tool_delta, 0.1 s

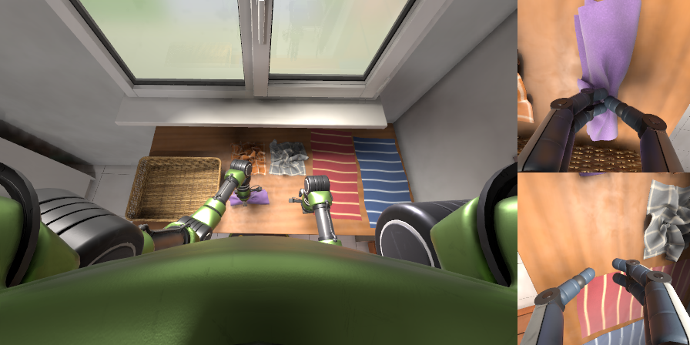R 210 905 211, 0 95 30, 0 -30 95, 24, tips 0 -21 146, 12 20 147, -12 20 147. L -69 982 242, 0 100 0, 6 0 -100, 0, tips 0 9 142, 12 -3 144, -12 -2 144. Base. Head 0 69. Camera 1027, 0 93 36, 100 0 0

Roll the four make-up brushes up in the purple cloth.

R500500500500500500501t500499500i500500500m500500500 L500500500t500490495i500509496m500509496 B500500500
